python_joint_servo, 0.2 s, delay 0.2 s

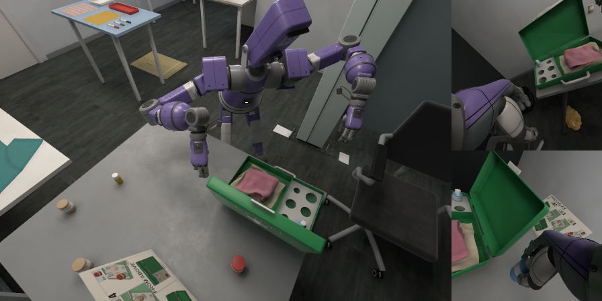R joints 72 70 -23 134 58 -93 54, 462 -281 929, 0 0 -100, 99 -13 0, 28, tips 15 24 124, 24 67 125, 6 67 125, -10 43 56. L joints 87 113 -52 130 103 -48 1, 383 362 948, 0 0 -100, -94 34 0, 45, tips 15 -17 124, 24 -76 125, 7 -77 125, -10 -40 66. Torso joints 324. Base. Camera 928 -272 1648, -60 10 -79, 15 99 1
right.servo_j([1.255, 1.215, -0.409, 2.332, 1.011, -1.621, 0.944])
right.gripper.move(0.028)
right.move_thumb(0.015, 0.024, 0.124)
right.move_index(0.024, 0.067, 0.125)
right.move_middle(0.006, 0.067, 0.125)
right.move_ring(-0.010, 0.043, 0.056)
left.servo_j([1.523, 1.976, -0.903, 2.269, 1.792, -0.834, 0.018])
left.gripper.move(0.045)
left.move_thumb(0.015, -0.017, 0.124)
left.move_index(0.024, -0.076, 0.125)
left.move_middle(0.007, -0.077, 0.125)
left.move_ring(-0.010, -0.040, 0.066)
torso.move(0.324)
base.move(0.000, 0.000, 0.000)

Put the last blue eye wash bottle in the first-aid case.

right.servo_j([1.254, 1.215, -0.409, 2.327, 1.011, -1.617, 0.941])
right.gripper.move(0.013)
right.move_thumb(0.016, 0.043, 0.119)
right.move_index(0.023, 0.058, 0.123)
right.move_middle(0.006, 0.058, 0.122)
right.move_ring(-0.010, 0.042, 0.056)
left.servo_j([1.520, 1.970, -0.898, 2.268, 1.786, -0.839, 0.025])
left.move_middle(0.007, -0.078, 0.125)
base.move(-0.019, 0.038, 0.047)
